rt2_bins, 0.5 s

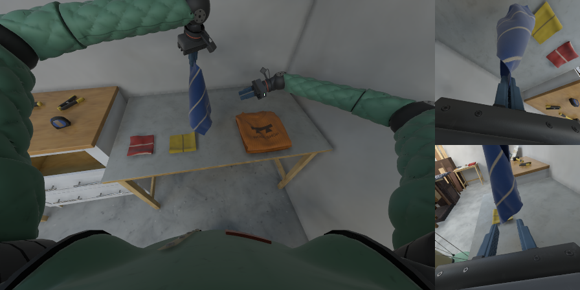R 838 -135 1077, -12 93 -34, 99 13 0, 34. L 809 107 1263, 34 21 -92, -60 80 -4, 2. Base. Head 0 53. Camera 141 -2 1555, 60 0 -80, 0 -100 0

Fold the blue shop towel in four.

0 128 128 128 128 128 128 175 121 121 127 150 106 69 245 128 128 128 128 128
